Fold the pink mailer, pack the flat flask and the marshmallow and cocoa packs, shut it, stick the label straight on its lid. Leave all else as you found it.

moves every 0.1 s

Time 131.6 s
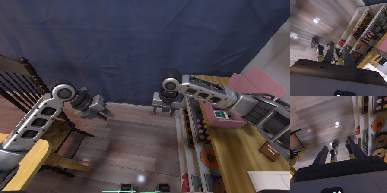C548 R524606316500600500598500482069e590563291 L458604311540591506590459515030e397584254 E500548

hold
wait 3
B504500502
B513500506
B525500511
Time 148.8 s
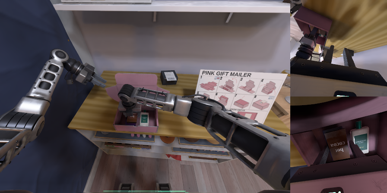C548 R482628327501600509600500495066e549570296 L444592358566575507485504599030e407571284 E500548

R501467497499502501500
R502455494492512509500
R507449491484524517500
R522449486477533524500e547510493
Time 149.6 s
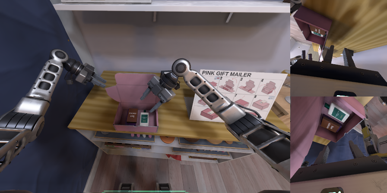C548 R506590320437576484551524417051e583577285 L444592358566574508484504599030e407571284 E500548

R563463511472541529500
R559468525474538527500
R549474538477533524500
R525487548486520515500
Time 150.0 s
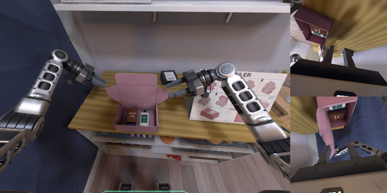C548 R528577331410544502497500400050e600580267 L444592358566574508484504599030e407571284 E500548

R499499549495507506500
R478507534499501501500 L499500500
R467511516
R457512506
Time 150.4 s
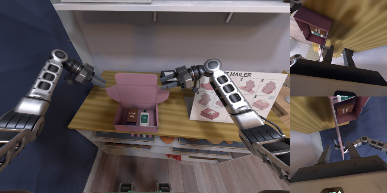C548 R521579343409542503495498400050e592580276 L444592358566574508484504599030e407571284 E500548

R451512504500501500480 L502500500500501499500
R457509503 L510502499501502498500
R470506501500500500460 L519504496501504496500
R485503500 L523504495502504496500
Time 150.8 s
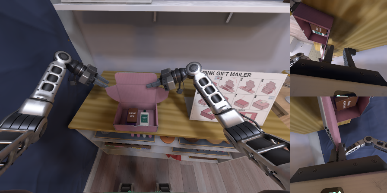C548 R503583344409542503495498400002e582582280 L449593356569572506488503599030e408572284 E500548

L522504495502505495500
L513503489501507493500
L503503483500508492519
L502501481500509492500
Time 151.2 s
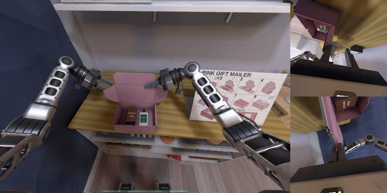C548 R502583344409542502497498400002e581582281 L454594352576564500498502600049e410576282 E500548

L507500482500509492526
L515500483500506492500
L519500484499503493500
L522501487499501493500
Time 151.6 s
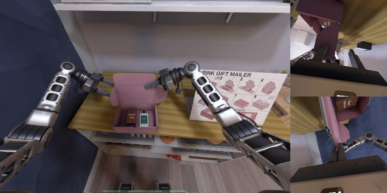C548 R502583344409542500498497400002e581582281 L460593345583556495505502600068e411580278 E500548

L524500493499500493500
L525500500500500493500
L524500506500500493500
L521501510499500495500
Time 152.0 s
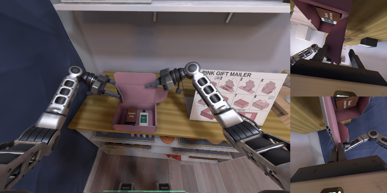C548 R502583345409542504495498400002e581582280 L470594345588547494505502600068e415583278 E500548

L519501512500500496482
L519502506500499495500
L517504498500499495460
L511504493500500496460
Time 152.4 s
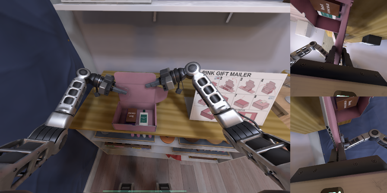C548 R502583345409542505494498400002e581582280 L476595347591542494506502600020e420585279 E500548

R499501498500499500500 L504501494500500498480
hold
hold
hold
R498501499500500500538
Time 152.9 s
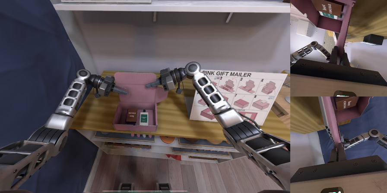C548 R503583345409542504495498400002e582582280 L477595345591541493507502600009e420585278 E500548

hold
R499501500
hold
R513505500500501500500
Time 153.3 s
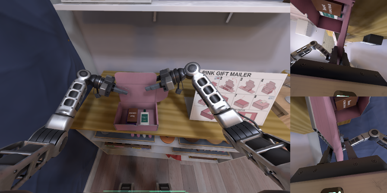C548 R502583344409542504495498400040e581582280 L478595345591540494506502600009e421586278 E500548

R536514498500502500500
R554521497500502500500
R560523496500502500500
R545518491
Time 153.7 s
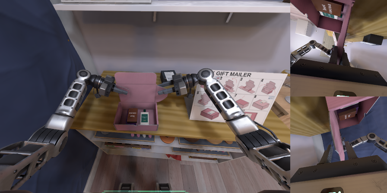C548 R521591343410542506492498400040e591583272 L477595345591540494506502600009e420586278 E500548

R519509481500498500500
R498502475501497500500
R490499474
R486499476500499500500
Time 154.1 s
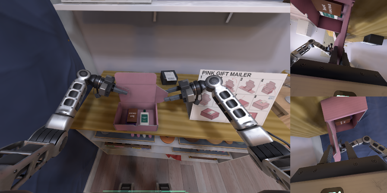C548 R525593334409542505494499400040e596585264 L477595345591540493507502600009e421586278 E500548

R481500481
R477500487
R475500493
R476500500
